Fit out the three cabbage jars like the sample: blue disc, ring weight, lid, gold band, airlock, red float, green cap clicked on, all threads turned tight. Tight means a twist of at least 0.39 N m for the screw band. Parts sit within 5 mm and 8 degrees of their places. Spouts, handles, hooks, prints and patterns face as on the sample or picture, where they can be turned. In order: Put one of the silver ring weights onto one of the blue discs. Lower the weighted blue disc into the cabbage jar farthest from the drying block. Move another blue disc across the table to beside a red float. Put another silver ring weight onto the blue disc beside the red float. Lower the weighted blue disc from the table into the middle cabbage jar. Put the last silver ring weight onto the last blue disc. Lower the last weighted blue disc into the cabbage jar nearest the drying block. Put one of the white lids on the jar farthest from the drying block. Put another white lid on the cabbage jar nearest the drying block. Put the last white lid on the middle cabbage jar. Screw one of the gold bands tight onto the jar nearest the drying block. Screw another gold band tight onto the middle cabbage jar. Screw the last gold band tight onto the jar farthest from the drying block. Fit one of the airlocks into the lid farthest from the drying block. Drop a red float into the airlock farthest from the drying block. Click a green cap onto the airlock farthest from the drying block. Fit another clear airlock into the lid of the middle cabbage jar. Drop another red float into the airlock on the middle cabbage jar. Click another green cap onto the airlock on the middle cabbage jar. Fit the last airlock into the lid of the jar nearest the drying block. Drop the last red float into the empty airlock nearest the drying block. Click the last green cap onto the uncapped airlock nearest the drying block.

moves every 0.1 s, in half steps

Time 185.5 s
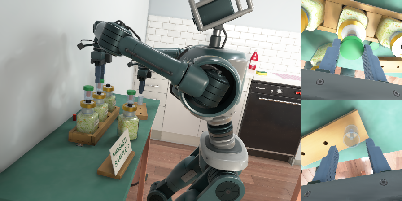C518 R496597580501600500513500599046e563541613 L450570507500600500512500599037e475517436

L500490500500502500500
hold
L500494498500500502500
hold
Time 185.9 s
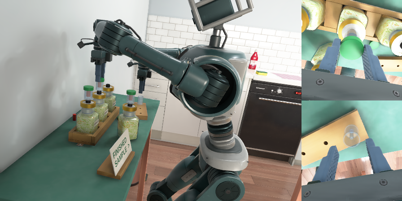C518 R496597580501600500513500599046e563541613 L450568506500600500513500599037e475516436

hold
L500506500
L500510500
L500512500
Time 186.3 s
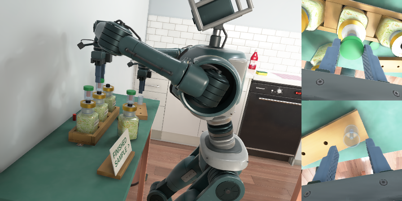C518 R496597580501600500513500599046e563541613 L450569507500600500513500599037e475516436

L500510500
L500504498
L500502498500500500510
L500500500
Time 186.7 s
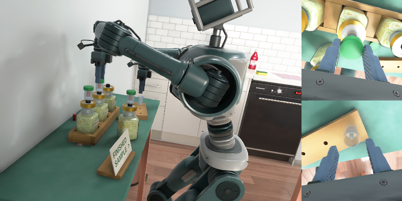C518 R496597580501600500513500599046e563541613 L450570506500600500513500599042e475516435

hold
hold
hold
hold
L500500500500500500485
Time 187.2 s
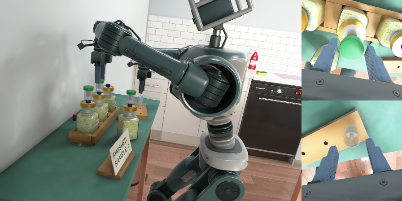C518 R496597580501600500513500599046e563541613 L450570506500600500513500599047e475516436

hold
hold
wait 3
L500496500500500500490
L500486500
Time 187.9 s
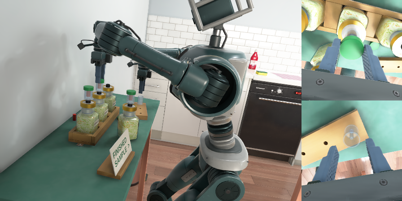C518 R496597580501600500513500599046e563541613 L450569506500600500513500599037e475516435

L500472500
L500460500
L500460500
L500466500
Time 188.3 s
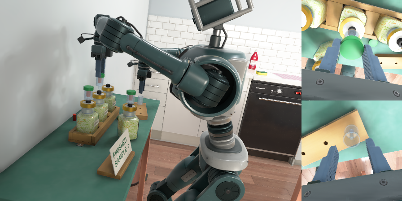C518 R496597580501600500513500599046e563541613 L450562506500600500513500599037e476513436

L500480500
hold
L500498500
hold
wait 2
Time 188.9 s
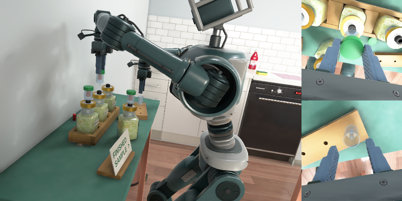C518 R496597580501600500513500599046e563541613 L450560506500600500513500599037e477512437

L500512500
L500524500e498504500
L500530500
L500528500
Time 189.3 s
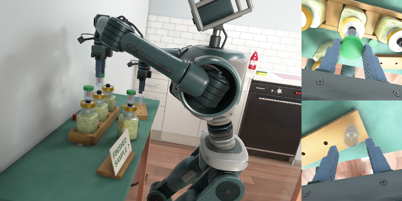C518 R496597580501600500513500599046e563542613 L450564507500600500513500599037e476513436

L500526500
L500524498
L500520498
L500518500
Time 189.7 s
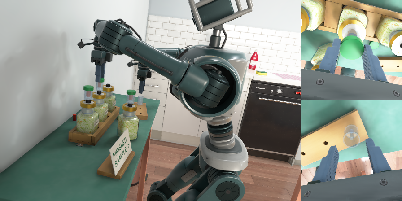C518 R496597580501600500513500599046e563541613 L450569506500600500513500599037e475515435

L500512500
hold
hold
L500508500498500498500
L500516500
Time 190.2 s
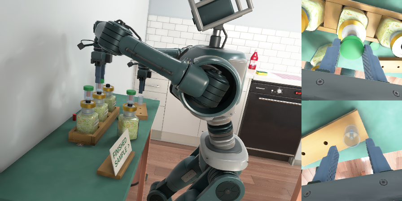C518 R496597580501600500513500599046e563541613 L450570506500600500512500599037e475516436

L500524500498500498500
L502532498
L502540498496500498500
L500544498
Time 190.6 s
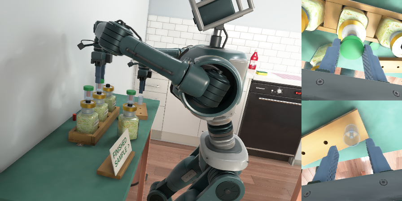C518 R496597580501600500513499599046e563541613 L450570506499600500512500599037e475516436

L500546498
hold
hold
L500540498
L500532498
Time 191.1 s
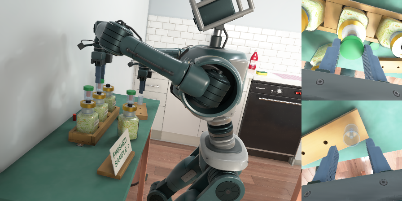C518 R496597580501600500513499599046e563541613 L450570506499600500512500599037e475516436

L500518500
L500504500498502498500
L500496500
L500492498500500500500
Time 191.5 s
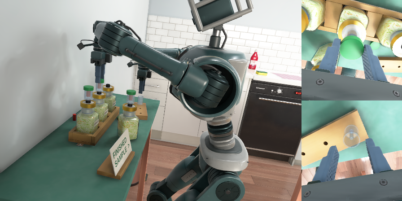C518 R496597580501600500513500599046e563542613 L450569507501600499513501599037e475516436

L500490498
hold
L500498500500500500500
L500500500
L500502500
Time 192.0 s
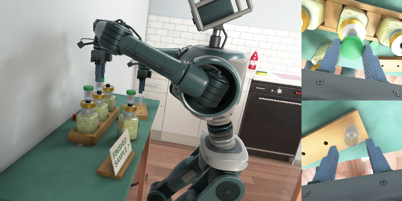C518 R496597580501600500513500599046e563542613 L450568506500600500512500599037e475516436

L500508500
L500514500
L500516500
L500512500
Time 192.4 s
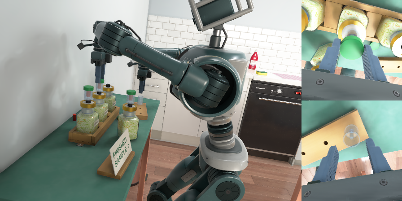C518 R496597580501600500513500599046e563541613 L450570506500600500512500599037e475516436

L500508500
L500502500500500500510
hold
L500500500
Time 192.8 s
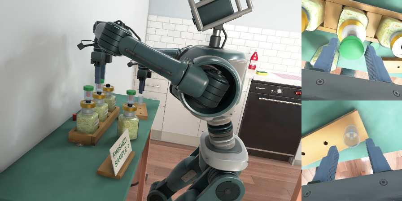C518 R496597580501600500513500599046e563542613 L450570506500600500512500599047e475516436

hold
hold
L500500500
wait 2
R498512500500498500500 L500488500
R498524500 L500472498
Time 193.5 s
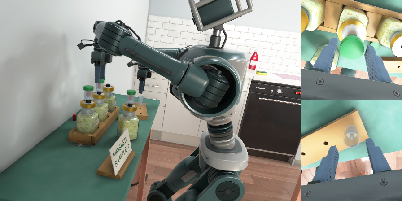C518 R496598580501600500512500599046e563542613 L450569506500600500512500599047e475516436

R498542502 L503458488
R498552502 L508458471
R500556500 L515472439e501474436
R500548498500500502500 L519492409e499480404
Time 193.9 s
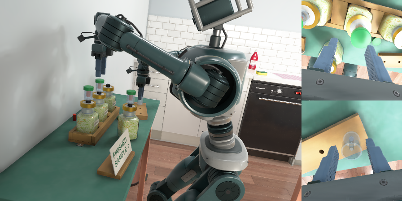C518 R495608580501600500512500599046e562542613 L452561500500600500512500599047e476512429

R500532498 L524508392
R500518500500500500478 L527520388
L526528390
L524534392
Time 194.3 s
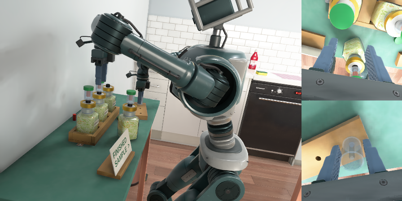C518 R495613580501600500512500599033e561542613 L457564478499600500512500599047e477512405

L524538392e528518396
L526542394
L526546396
L524550400
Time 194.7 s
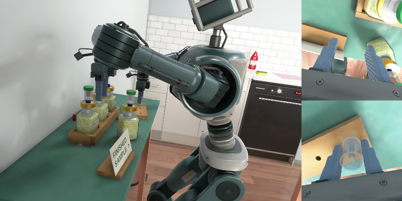C518 R495613580501600500512500599031e561543613 L463573455500600500512500599047e484517383

R500500500500500500490 L521556409
L518556425
L512548453
L504534476
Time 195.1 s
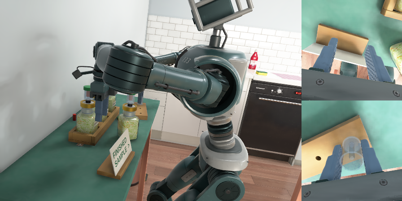C518 R495612580501600500512500599031e561543613 L467584440500600500512500599047e492525369

L501518492
L500506498
hold
hold
R500488500
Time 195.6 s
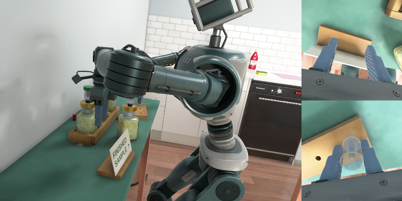C518 R495613580501600500512500599031e561543613 L467586439500600500512500599047e492526368

R500474500
R496452498
R493436491
R478424476
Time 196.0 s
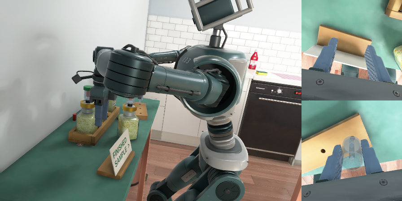C518 R495604579501600500512500599031e562542613 L467586439500600500512500599047e492526368

R461422457
R446426444e422466494
R440432439e413458487
R439436435e409456479
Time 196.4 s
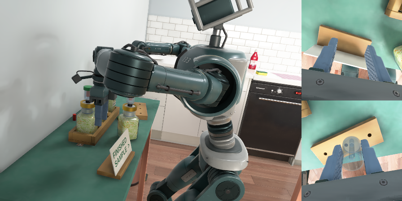C518 R485588569501600500512500599031e547535611 L467586439500600500512500599047e492526368

R437440433 Le502494500
R435444431
R435446431
R433450429
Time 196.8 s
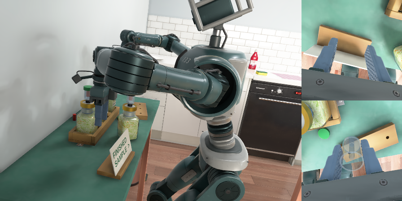C518 R472576555501600500512499599031e528527604 L467586439500600500512500599047e492525369

R433452429
R437462433
R442472439
R459490457
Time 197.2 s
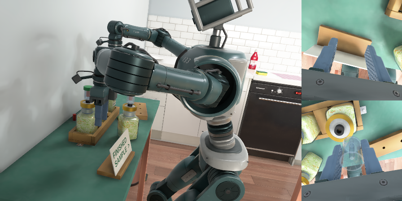C518 R459568540502600500512499599031e512522592 L467586439500600500512500599047e492525369

R476502474e480492478
R491506489
R496502498
hold
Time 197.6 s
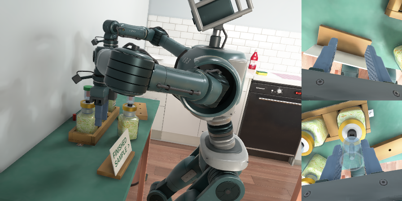C518 R456568537501600500512500599031e509521589 L467586439500600500512500599047e492525369

hold
hold
hold
R502502500
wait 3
